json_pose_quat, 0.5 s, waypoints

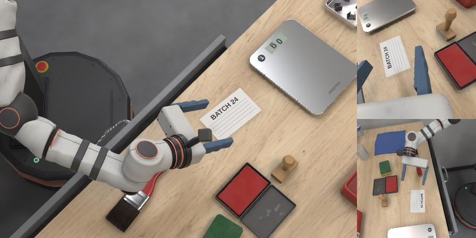R 515 -413 997, 82 33 -47, 43 -89 12, 96. Camera 416 -849 2182, 0 38 -92, 100 -3 -1
{"arm": {"position": [0.515, -0.413, 0.997], "rotation": [0.065, -0.829, -0.220, -0.511], "gripper": 0.096}}

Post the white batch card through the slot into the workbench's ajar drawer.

{"arm": {"position": [0.516, -0.385, 0.950], "rotation": [0.148, -0.846, -0.302, -0.414]}}
